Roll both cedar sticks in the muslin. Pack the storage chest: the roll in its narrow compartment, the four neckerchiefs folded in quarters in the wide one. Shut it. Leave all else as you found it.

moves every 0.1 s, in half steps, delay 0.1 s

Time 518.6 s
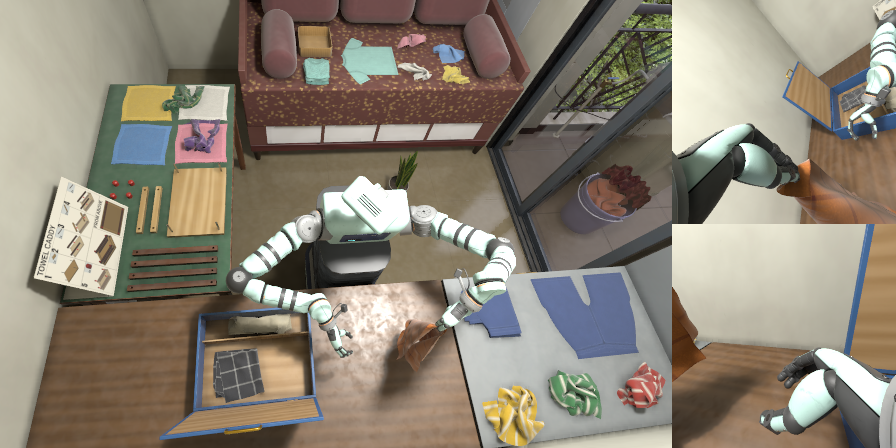C563 R543851305570571494492500400040t512513604i518566606m503566605e443815352 L601776308488598488569517570000t513467605i517461605m506459607e664779372

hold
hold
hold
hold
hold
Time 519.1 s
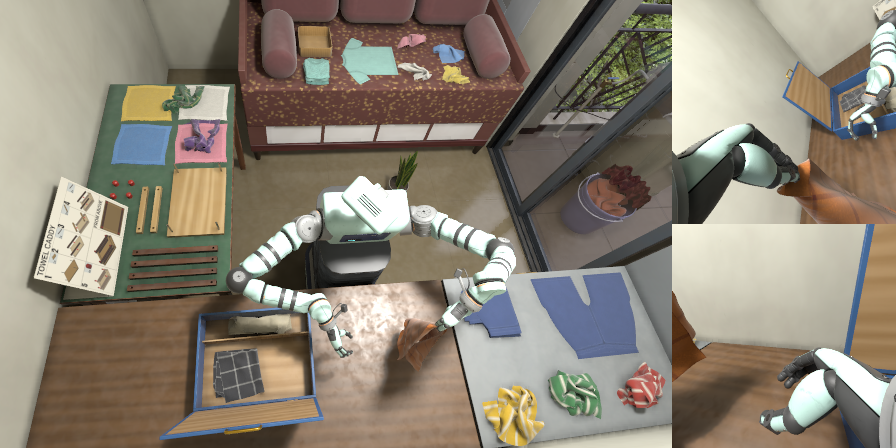C563 R543851305570571494492500400040t512513604i518566606m503566605e443815352 L601776308488598488569517570000t513467605i517461605m506459607e664779372

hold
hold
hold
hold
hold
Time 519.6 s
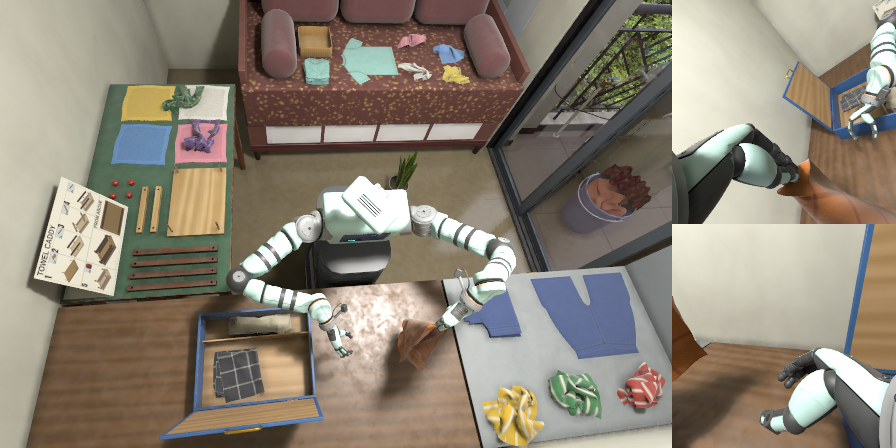C563 R543851305570571494492500400040t512513604i518566606m503566605e443815352 L601776308488598488569517570000t513467605i517461605m506459607e664779372

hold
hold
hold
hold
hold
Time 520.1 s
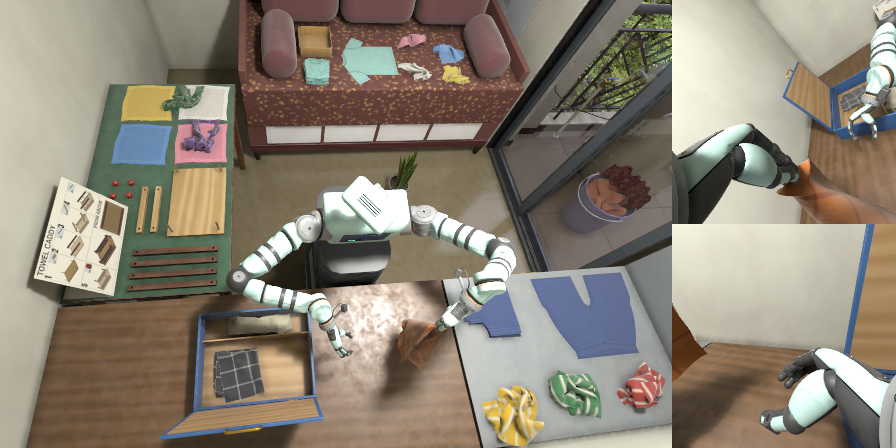C563 R543851305570571494492500400040t512513604i518566606m503566605e443815352 L601776308488598488569517570000t513467605i517461605m506459607e664779372

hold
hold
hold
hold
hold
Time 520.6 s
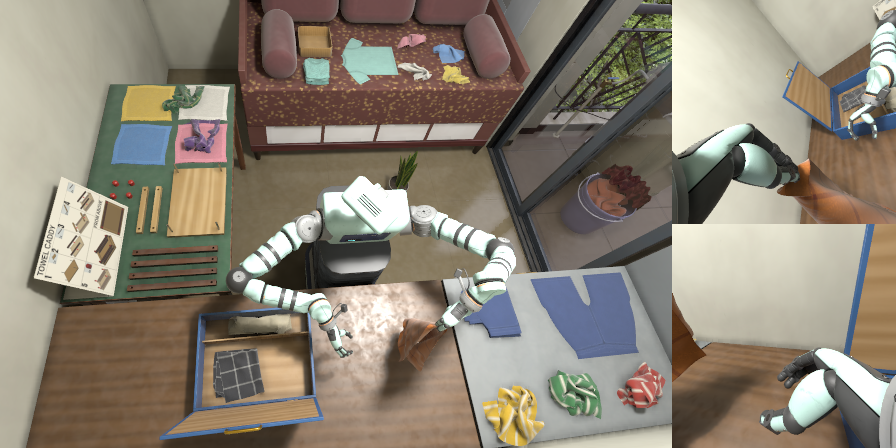C563 R543851305570571494492500400040t512513604i518566606m503566605e443815352 L601776308488598488569517570000t513467605i517461605m506459607e664779372

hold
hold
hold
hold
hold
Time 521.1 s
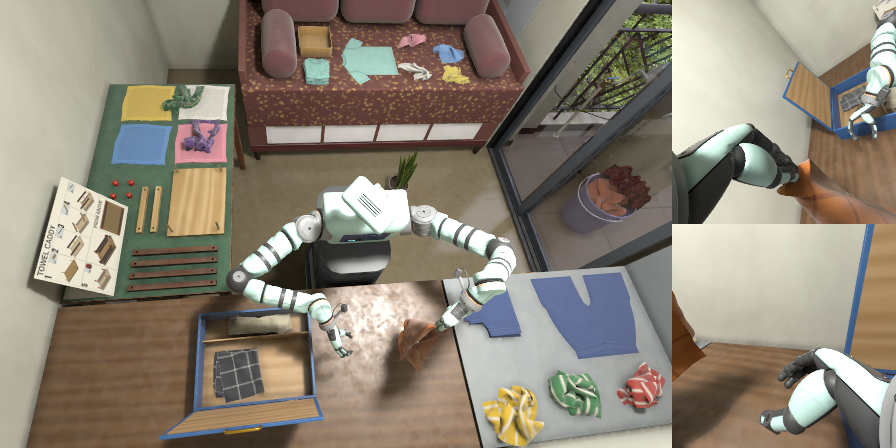C563 R543851305570571494492500400040t512513604i518566606m503566605e443815352 L601776308488598488569517570000t513467605i517461605m506459607e664779372

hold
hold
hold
R502496500500496500500 L498498504498504500500
R506494498500490498500 L498500506498508502500
R508494496500486498500 L496500508498512506500
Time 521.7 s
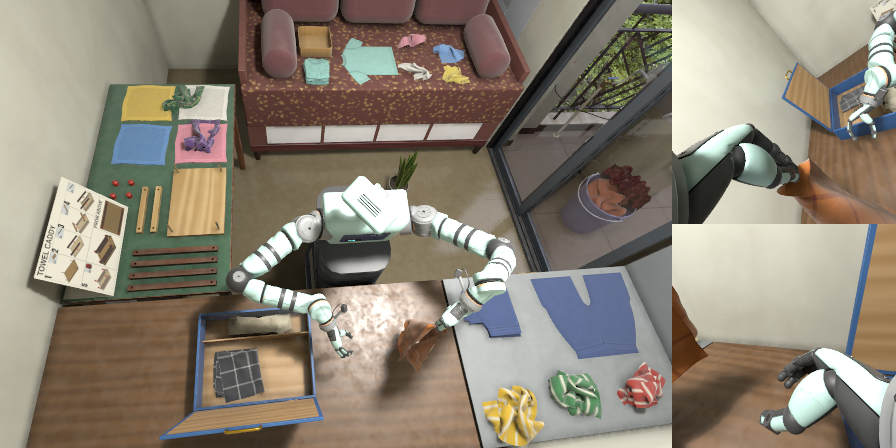C563 R543851304570571496494500400040t512513604i518566606m503566605e443815352 L601776308487598487570518569000t513467605i517461605m506459607e664779372

R510494497500484498500 L496500508498516506500
R512492497500482496500 L496502508498518506500
R512492497502480496500 L494502508498518508500
R512492497502480496500 L493502510498518508500
R512492497500480496500 L493502510496518506500
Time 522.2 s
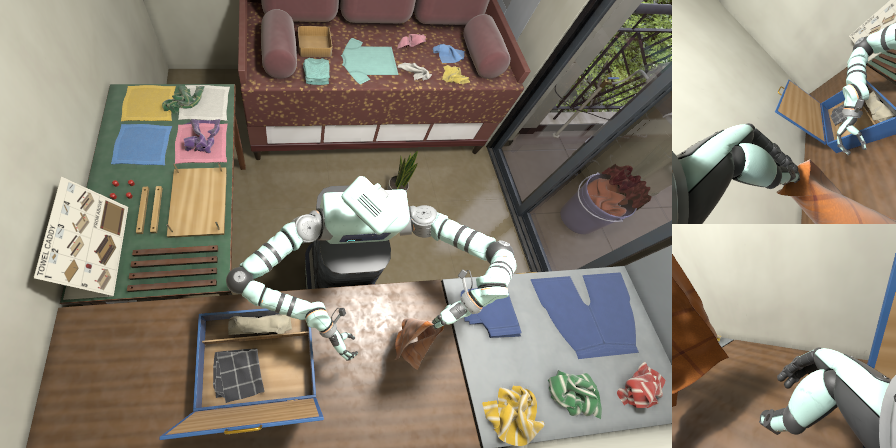C563 R547850303572568511513502401040t512513604i518566606m503566605e444813351 L599778310478597488580525555000t513467605i517461605m506459607e666784371

R512492497500482498500 L493502510496518506500
R512492497500482498500 L494502508498518506500
R512492495500480496500 L494502508498518506500
R512492495500480496500e515490487 L492502508498518508500
R512494497502482498500 L493502510498518508500e499514490
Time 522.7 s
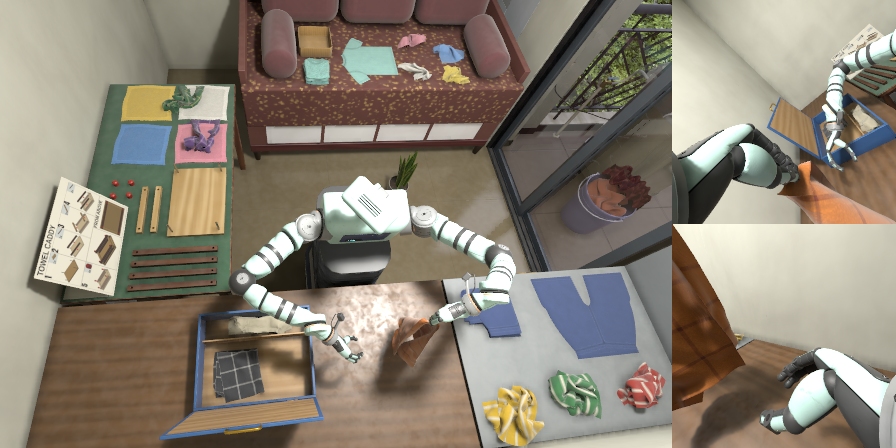C563 R550849302571566523530501405040t512513604i518566606m503566605e446811349 L597779311471595489586531541000t513467605i517461605m506459607e666787370

R512492497500482498500 L493502510498518506500e498508494
R512490497500480496500 L493500510498518506500e497514490
R512494499500480496500 L494502508498518506500e495524484
R512494497500482496500 L494502508498518506500e491530475
R514492497500482496500e511524491 L494502508498518508500e487534473
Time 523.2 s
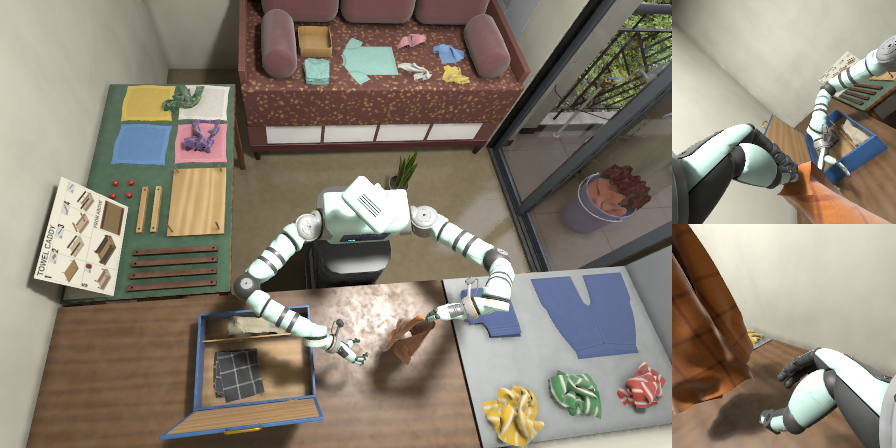C563 R553847301567564536547501412040t512513604i518566606m503566605e450814346 L595780313464593492589537525000t513467605i517461605m506459607e666791367

R514492497502480498500e525530483 L492502508498518508500e485534473
R514490497500480498500e527530483 L493500510496516506500e483530475
R510496499500484496500 L496504508498514504500e483528475
R508494498500488498500 L496500506498512504500e487520483
R506496500500492498500 L496500504498508504500
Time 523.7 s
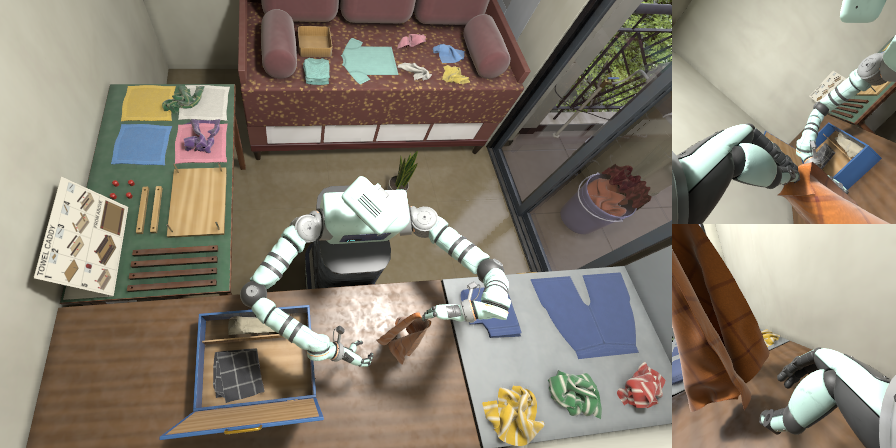C563 R557846299562562549562500421040t512513604i518566606m503566605e456822341 L593781315457590496590543510000t513467605i517461605m506459607e662800361

R504496502500496500500 L496498506500506502500e489512487
R502496502500498500500 L498498506
R500496502
hold
hold
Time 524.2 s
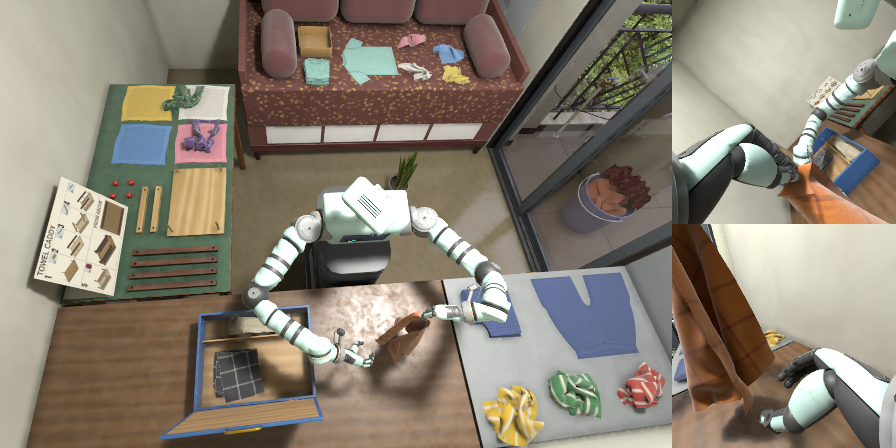C563 R557846299561562550563500423040t512513604i518566606m503566605e457823341 L593781315456590497590544507000t513467605i517461605m506459607e662802359

hold
hold
hold
R498498502
hold
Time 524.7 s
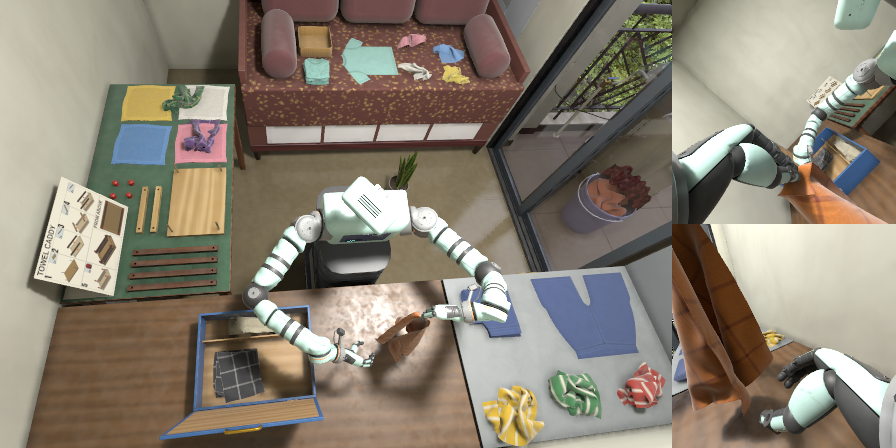C563 R557846299561562550563500423040t512513604i518566606m503566605e457823341 L593781315456590497590544507000t513467605i517461605m506459607e662802359

hold
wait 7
R504496506500504500500
R505496510500510500500
R509498515500518498500
R513498519502522498500
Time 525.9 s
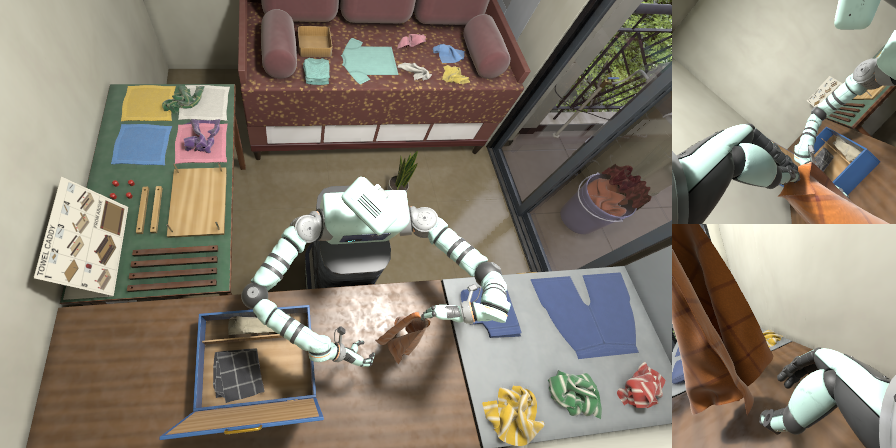C563 R558846300564561547559500419040t512513604i518566606m503566605e455820342 L593781315456590497590544507000t513467605i517461605m506459607e662802359

R515498521502522498500
R515498521500524498500
R515500521500524498500
R517500519500520498500
R519504517500512498500e514484493
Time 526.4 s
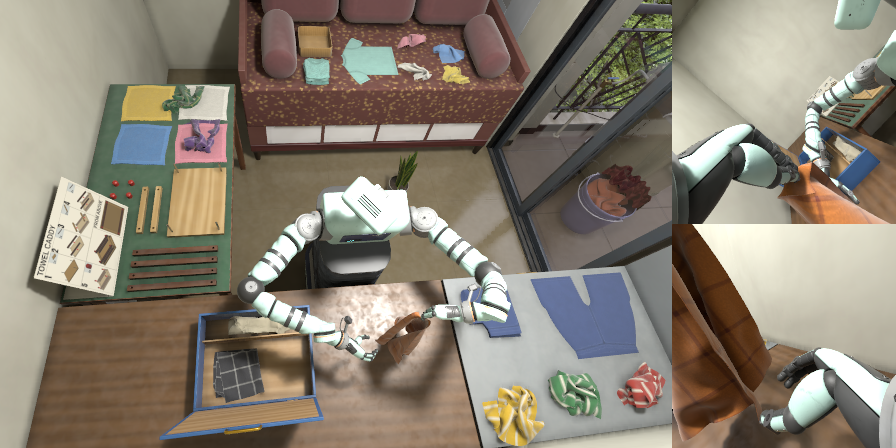C563 R562846304573560533541500409041t512513604i518566606m503566605e454811343 L593781315456590497590544507000t513467605i517461605m506459607e661802359

R521510515
R523516513
R523518513
R521512511
R516508509
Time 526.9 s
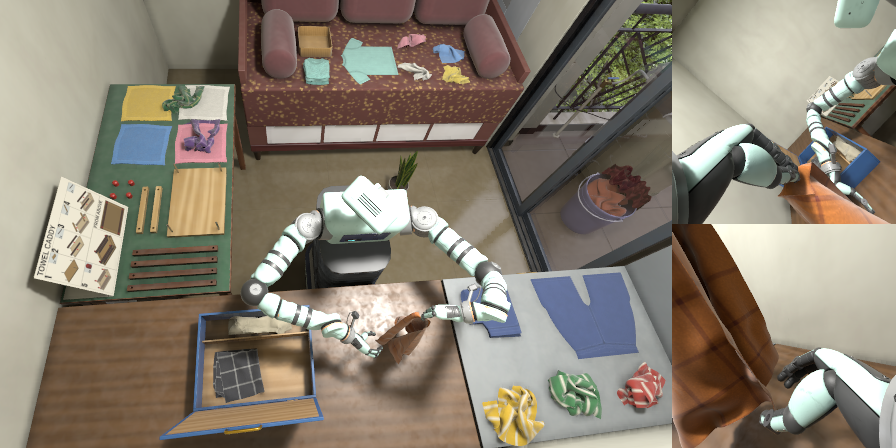C563 R568850307575559530537500407041t512513604i518566606m503566605e458813340 L593781315456590497590544507000t513467605i517461605m506459607e662802359

R512506507
R508504506
hold
hold
hold
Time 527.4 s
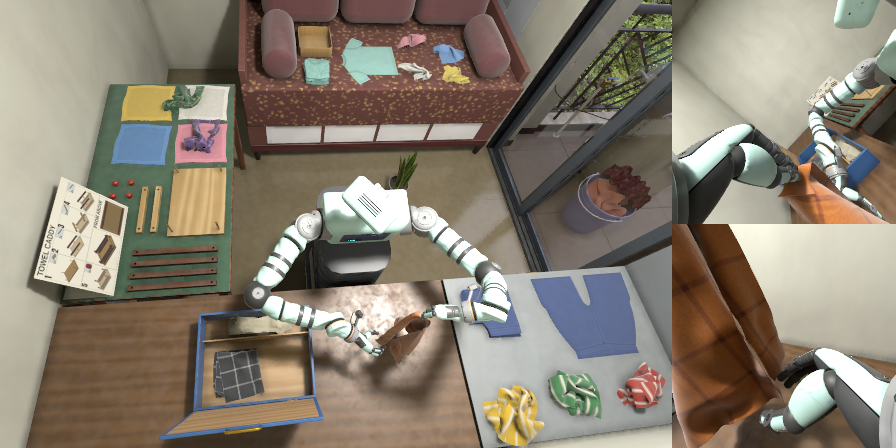C563 R571852309575559530537500407041t512513604i518566606m503566605e459817339 L593781315456590497590544507000t513467605i517461605m506459607e662802360

hold
R500496500t500505500i500495500m500495500
Ri500494500
R502498500t500505500i500494500m500495500
R502498498t500504500i500494500m500495500
Rt500504500i500494500m500495500
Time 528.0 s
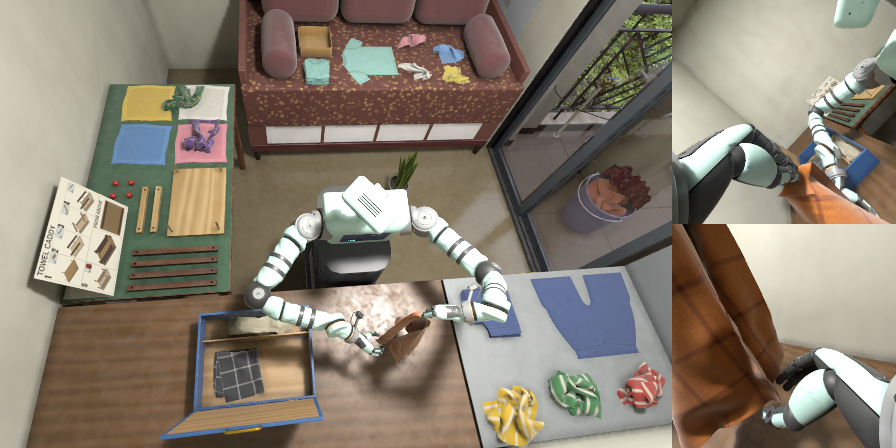C563 R571852308575559530537500407030t512518604i518560606m503561605e460816339 L593781315456590497590544507000t513467605i517461605m506459607e662802360

Rt500504500i500494500m500495500
Rt500504500i500494500m500495500
Rt500504500i500494500m500495500
Rt500504500i500494500m500495500
Rt500504500i500493500m500495500
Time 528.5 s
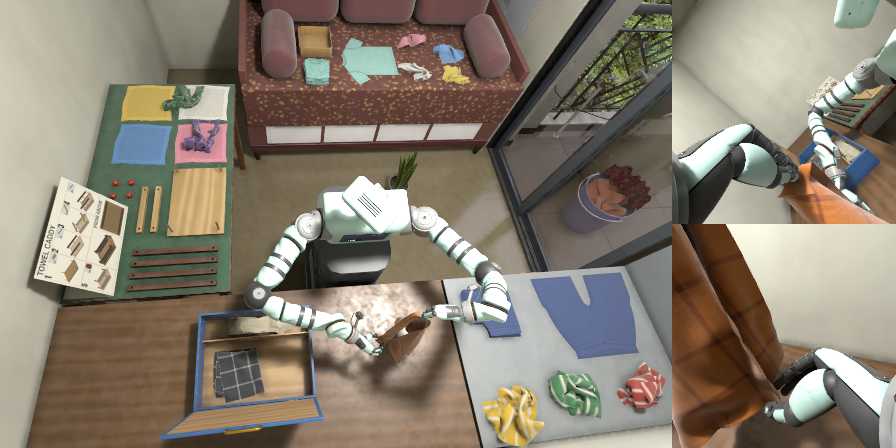C563 R571852308575559530537500407016t513523604i518550606m503553605e460816339 L593781315456590497590544507000t513467605i517461605m506459607e662802360

Rt500504500i500493500m500495500
Rt500504500i500493499m500495500
Rt500505500i500493498m500494500
Rt500505500i500494498m500494500
Rt500505500m500494500
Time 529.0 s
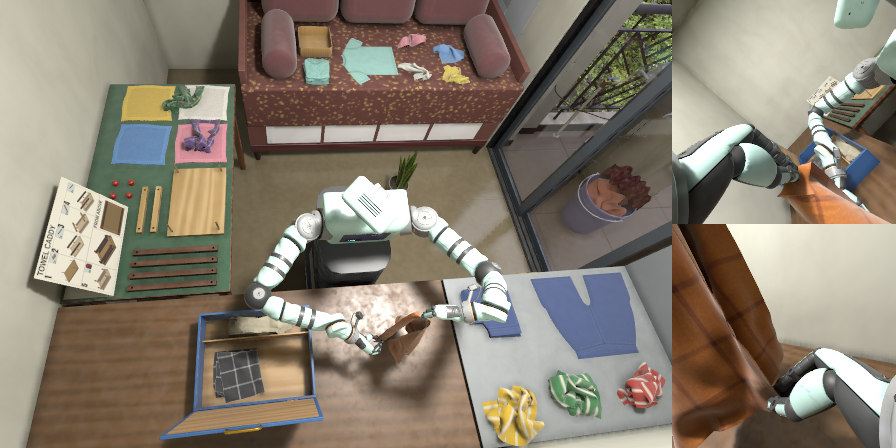C563 R571852307575559530537500407001t513529605i518541605m503545606e460816339 L593781315456590497590544507000t513467605i517461605m506459607e662802360

Rt500506500m500494499
Rt500507499
Rt500509497i499495498m500496498
Rt501516495i498490496m501493497
Rt502521492i497487494m501491496
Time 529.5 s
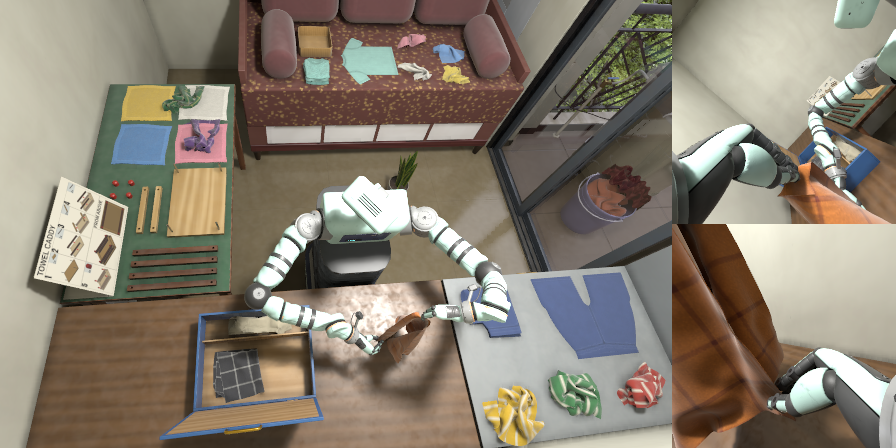C563 R571852307575559530537500407000t513530605i518541605m503542606e460816339 L593781315456590497590544507000t513467605i517461605m506460607e662802360

hold
hold
hold
hold
hold
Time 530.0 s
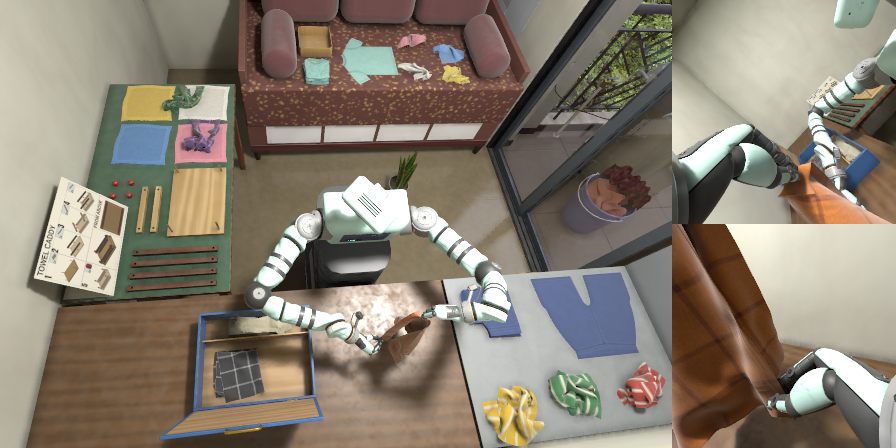C563 R571852307575559530537500407000t513529606i520539604m503541607e460816339 L593781315456590497590544507000t513467605i517461605m506460607e662802360

hold
hold
hold
hold
hold
hold
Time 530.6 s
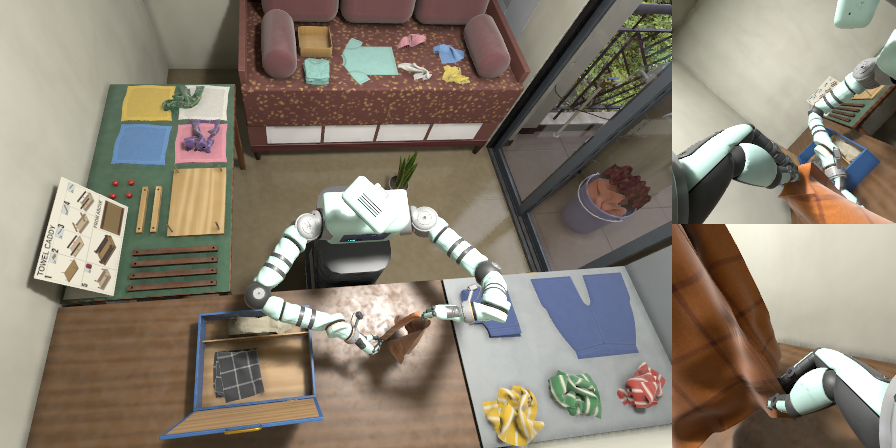C563 R571852307575559530537500407000t513529606i520539604m503541607e460816339 L593781315456590497590544507000t513467605i517461605m506460606e662802360

hold
hold
hold
hold
hold
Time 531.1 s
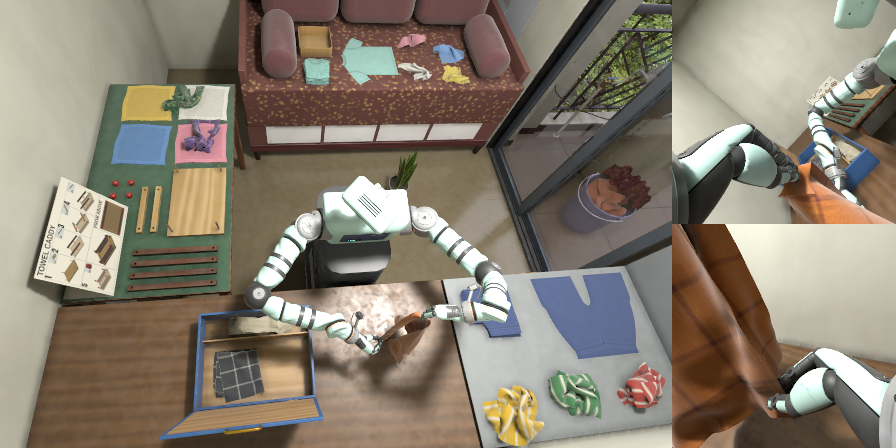C563 R571852307575559530537500407000t513529606i520539604m503541607e460816339 L593781315456590497590544507000t513467605i517461605m506460606e662802360

hold
hold
hold
R490490499498502506500 L504498500500496498500
R476480497497502514500 L508498498502490496500
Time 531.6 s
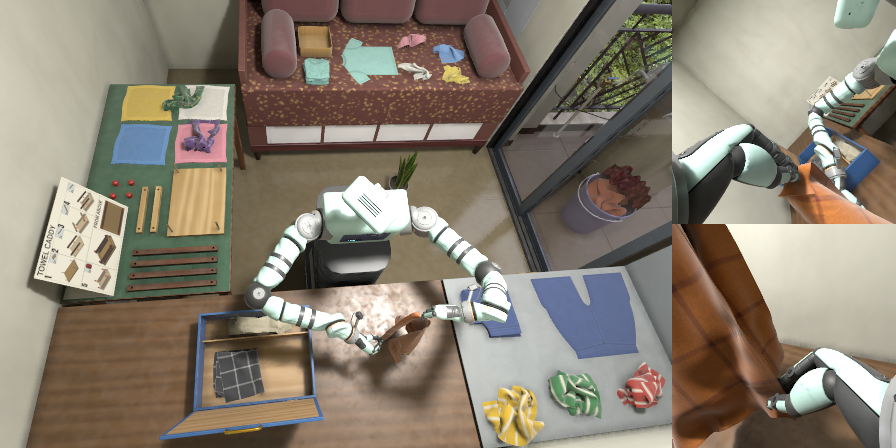C563 R570852307574560529536500407000t513529606i520538604m503541607e460815339 L593781314457590497590543509000t513467605i517461605m506460606e662801360

R464470494495502522500i496490495 L512498497502486492500
R456460492492504528500 L516500493505482490500
R455456489492504530500 L518502493505480490500
R459456490492504530500t502522492i498489495m501492495 L519506491505480490500
R462456490490504530500 L519508491505480488500
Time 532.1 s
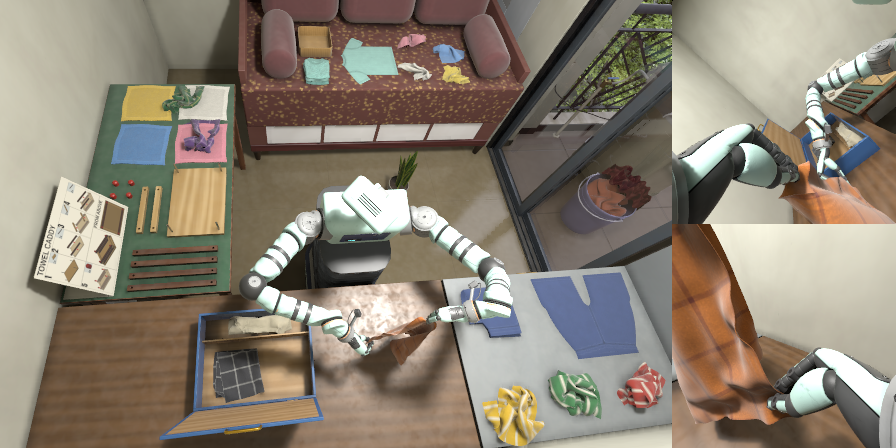C563 R559843304558578522532503405000t513530606i517539604m503540606e457798343 L598783312465594494590535525000t513466605i517460605m506460606e664798363

R466454490490504530500 L519510491505480488500
R468454490492504530500 L521512491505480490500
R472454490492504530500 L521514491505480490500
R476454491492506530500 L519516491505480488500
R480456493492506530500e526454505 L519518491505480488500
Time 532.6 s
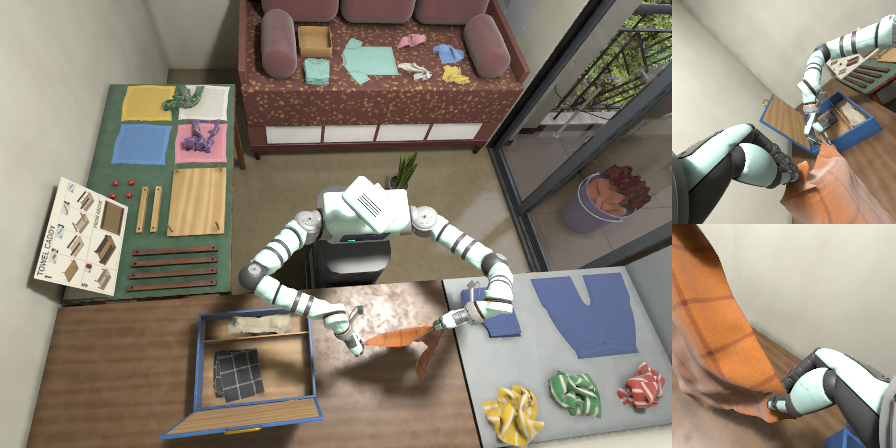C563 R550832301538592514528503404000t512530606i516539604m503540606e458788346 L603787309475597493587525542000t514466605i517460605m506460606e667797366

R484456493492504530500 L516522493505480490500
R486454493490504530500 L518522493505480490500
R490456493490504530500 L519524491505482490500
R494458494492504530500 L517528491505482490500
R500460494492504532500 L519532491505480488500
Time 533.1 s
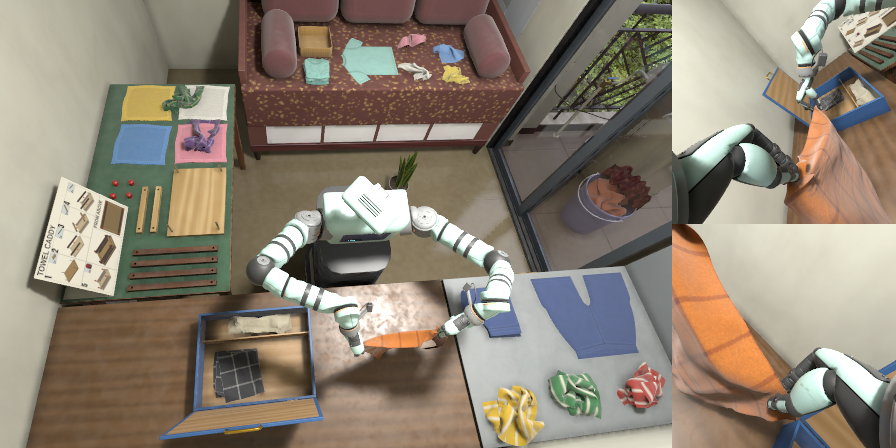C563 R546821298511599506523503403000t512530606i516539604m503540606e465777348 L609794306486599494580515559000t514466605i517460605m506460606e669796368

R504462496490504532500 L519532491507480488500
R508460498490504530500 L519534491507480490500
R510464497490506528500 L517534491505480490500
R510470497493504524500 L514532493503484490500
R510476499495502520500 L510524495502488492500
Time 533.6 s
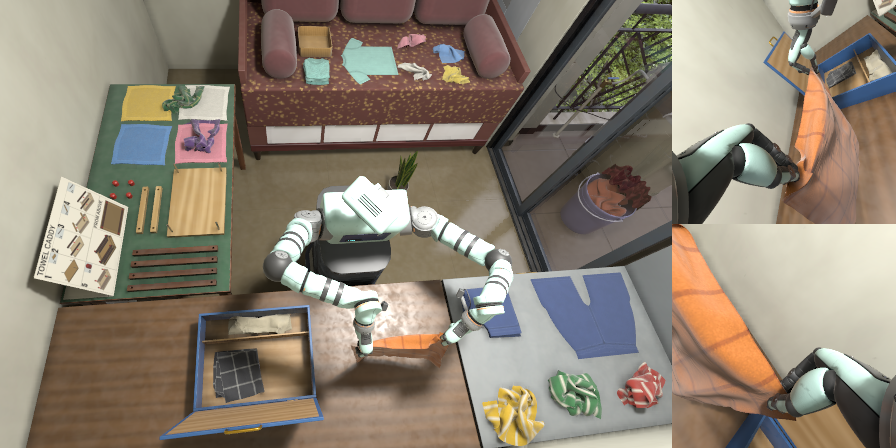C563 R547812296484599498518501402000t512530606i516539604m503540606e478767348 L614805303496600498568504573000t514466605i517460605m505460606e671797370

R506484500495502514500 L506516496502492494500
R502490500496502508500 L502510498502494496500
R500494502
hold
hold
